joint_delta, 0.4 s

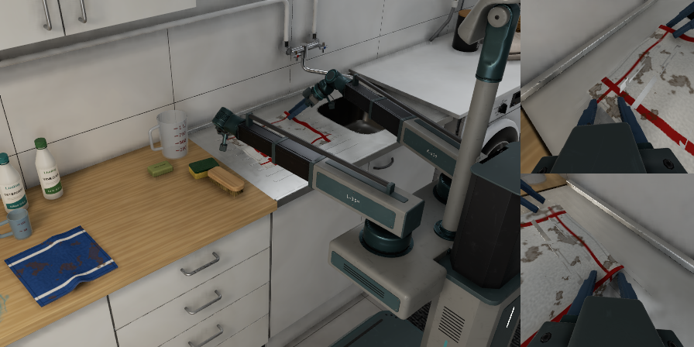R joints 12 151 151 40 -66 -64, 861 -202 25, 52 49 -70, 68 -73 0, 39. L joints 4 142 150 38 -62 -59, 862 101 25, 50 -51 -70, -71 -70 0, 38. Torso joints 548. Camera -625 1175 1073, 65 -53 -55, -63 -78 0

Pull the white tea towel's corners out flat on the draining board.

R504504504501497498509 L505503503502496496510
